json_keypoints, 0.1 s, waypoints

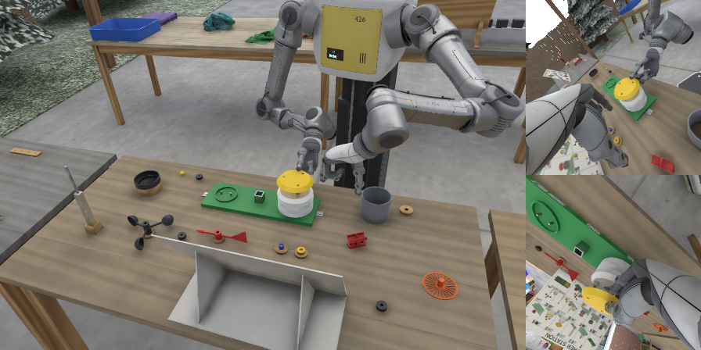R 520 30 127, 94 30 17, 16 6 -99, 0, tips 17 41 133, 25 55 135, 7 56 133, -11 47 60. L 625 220 222, -1 0 -100, -1 100 0, 59, tips 10 1 134, 16 -102 136, 7 -47 80, -11 -43 71. Base. Camera 1369 545 847, -64 -50 -59, -57 82 -7
{"right": {"points": [407.5, -6.0, 107.0, 518.7, 29.3, 136.8, 521.8, 30.5, 117.1], "thumb": [17.1, 40.9, 132.9], "index": [25.4, 55.5, 134.8], "middle": [6.9, 55.6, 133.5], "ring": [-10.7, 46.9, 60.4]}, "left": {"points": [625.6, 220.3, 342.1, 624.6, 260.0, 222.2, 625.1, 180.9, 222.0], "thumb": [10.2, 0.7, 133.8], "index": [16.5, -102.3, 135.6], "middle": [6.8, -46.7, 79.7], "ring": [-10.8, -43.4, 71.5]}, "base": [0.0, 0.0, 0.000]}

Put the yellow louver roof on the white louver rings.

{"right": {"points": [407.3, -6.4, 107.1, 518.5, 29.0, 136.9, 521.6, 30.2, 117.1], "thumb": [9.1, 58.9, 124.9], "index": [23.6, 48.4, 132.0], "middle": [6.2, 49.6, 130.6]}, "left": {"points": [625.2, 220.3, 342.0, 624.3, 260.3, 222.1, 624.8, 180.5, 222.0], "thumb": [9.9, 1.3, 133.8], "index": [16.5, -102.5, 135.6], "middle": [6.8, -46.7, 79.8]}, "base": [-0.1, 0.7, 0.000]}
